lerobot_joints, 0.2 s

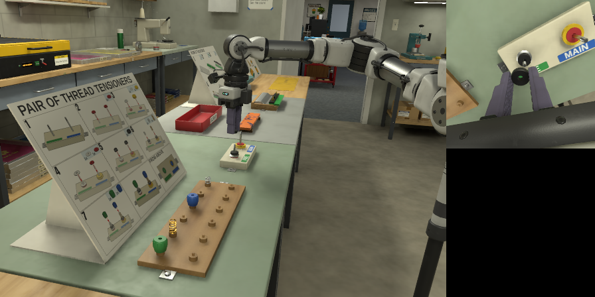R joints 84 102 -88 92 -78 91 -139, 674 -326 110, 1 0 -100, -54 -84 0, 22. Torso joints 563. Camera 781 711 399, -7 -94 -32, -100 7 3
{"j1.pos": 84.0, "j2.pos": 101.9, "j3.pos": -88.3, "j4.pos": 92.4, "j5.pos": -78.0, "j6.pos": 90.9, "j7.pos": -138.9, "grip.pos": 20, "t1.pos": 562.9}

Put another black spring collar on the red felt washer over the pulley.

{"j1.pos": 86.9, "j2.pos": 101.6, "j3.pos": -88.3, "j4.pos": 87.9, "j5.pos": -78.6, "j6.pos": 91.8, "j7.pos": -146.2, "grip.pos": 14, "t1.pos": 562.9}
